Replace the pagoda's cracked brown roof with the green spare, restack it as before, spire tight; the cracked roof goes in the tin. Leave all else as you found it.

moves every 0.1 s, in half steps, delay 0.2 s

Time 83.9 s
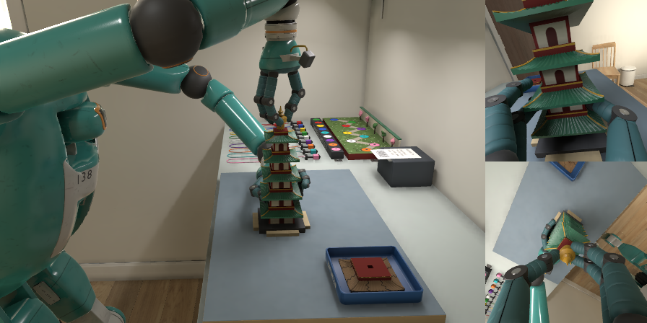C521 R518550446500600499421500439015t500483644i512515646m488515646e476505385 L517594447502504400402521499056t500529646i512442647m488471648e466548538

Rt500522490i500483493m500482492
R500502500t500528485i500477489m500477489
R500504500500506500500t500529484m500476488
R500504500502544499500t500530483i500476488m500475488
R500504497502584499500i500476489e499494496
R500504497500604500500m500476489
R499504498500608500500i500477489e497490500
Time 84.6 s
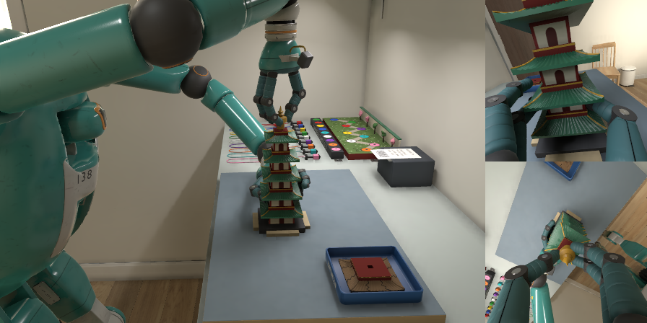C521 R518550446500600500414500449014t500484644i512514645m488515645e476505384 L517594447502504400402521499056t500529645i512442647m488471648e466548538

R499502498500610500500
R499502498503610500500
R499502498503610500500e499492496
R497502500500608500500
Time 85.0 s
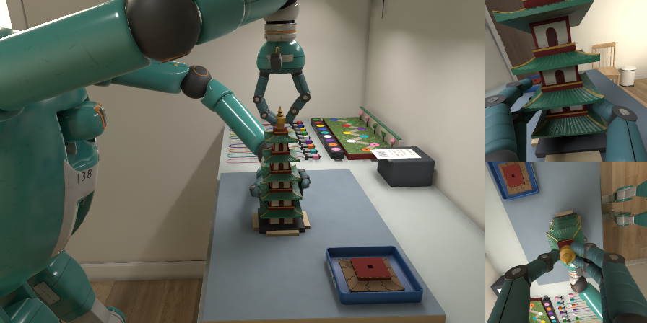C521 R518550445500600499406500535014t500484644i512514645m488515645e476503384 L517594447502504400402521499056t500529646i512442647m488471648e466548538

R497502500500608500500e497488500
R497502500500608500500
R498502501501608502500e496486501
R498502501501606502500
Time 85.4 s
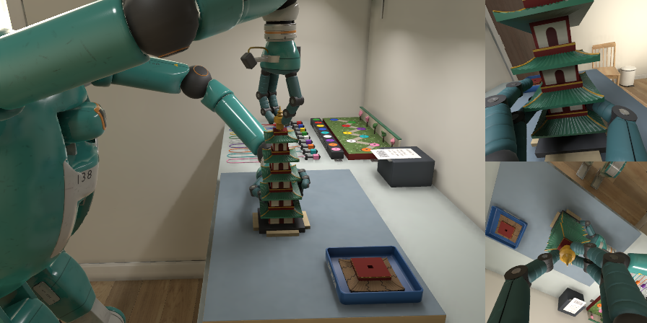C521 R517550445500600500461500592014t500484644i512514645m488515645e475501384 L517594447502504400402521499056t500530646i512442647m488471648e466548538

R498502501500608500500
R497502502500608500500e496488501
R497502502500608500500
R500502503500608500500e495484506
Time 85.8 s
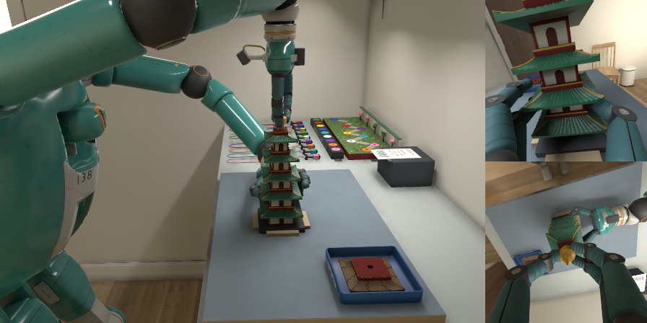C521 R517550445500600500539500592014t500484644i512514645m488515645e474498384 L517595447502504400402521499056t500530646i512442647m488471648e466548538

R500502503502608499500
R500502503503608500500
R501502502501608502500e495486506
R501502502501608502500
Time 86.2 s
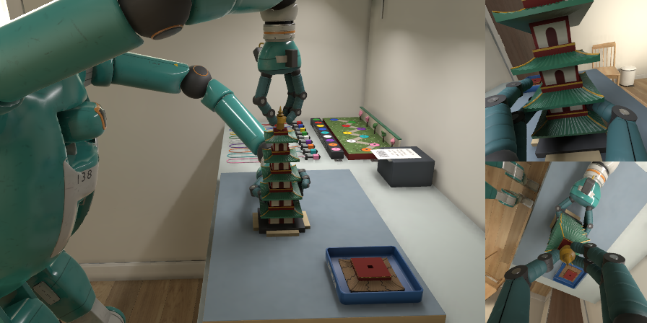C521 R517550446501600500593499536014t500484644i512514645m488515645e473496384 L517594447502504400402521499056t500529646i512442647m488471648e466548538

R500502503500608500500
R501502502500608500500e493484508
R501502502500608500500
R501502502502608499500
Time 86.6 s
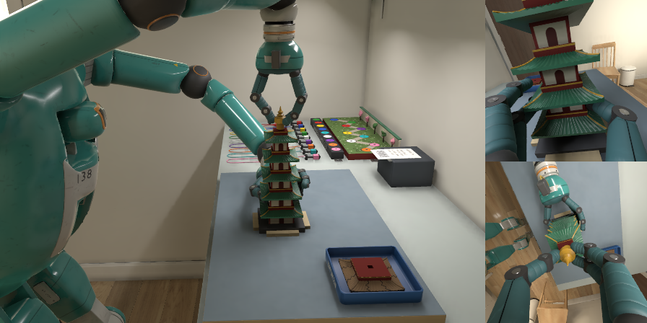C521 R517550446500600500594500467014t500484644i512514645m488515645e472493385 L517595447502504400402521499056t500529646i512442647m488471648e466548538

R503502500503606500500e492482506
R503502500501608502500
R502502499500608500500
R502502499500600500500
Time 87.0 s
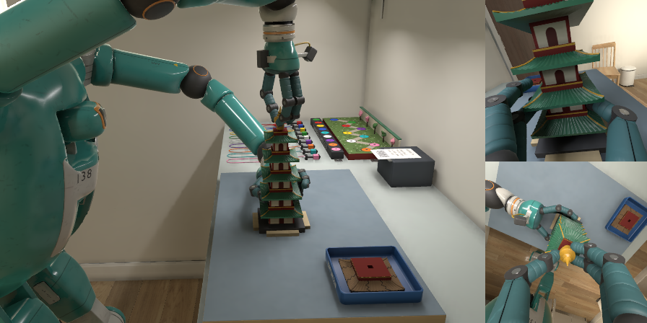C521 R517550446501600500542500409014t500484644i512514645m488515645e471489387 L517595447502504400402521499056t500529646i512442647m488471648e466548538

R502502499500564500500
hold
hold
hold
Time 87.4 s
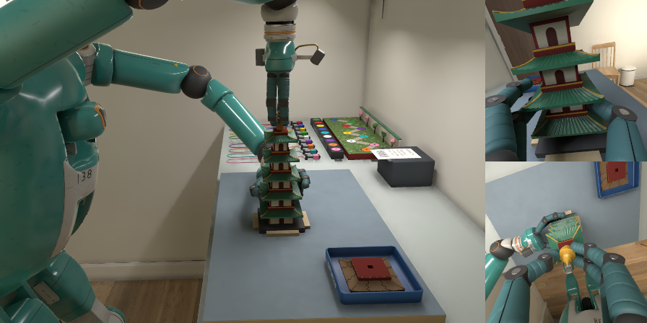C521 R517550446500600499476500403014t500484644i512514645m488515645e470487389 L517594447502504400402521499056t500530646i512442647m488471648e466548538

Rt500516493i500488495m500487495
Rt500501500i500499500m500499500
Rt500499500i500501500m500501500
Rt500497500i500502500m500503500
Rt500497500i500503500m500503500
hold
Ri500502500
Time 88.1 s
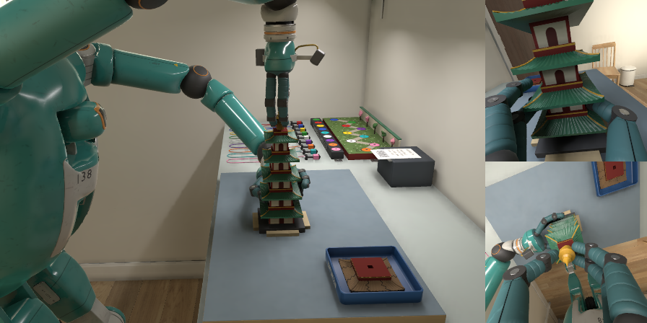C521 R517551446500600499475499403020t500481645i512517646m488517646e470487389 L517595447502504400402521499056t500530646i512442647m488471648e466548538

Ri500502500m500502500
Rt500499500i500503500m500503500
Rt500498501i500503501m500503501
R500500500500476500500
R500500500500432500500t500498501e502504496
R498500501500400500500t500499500i500501500
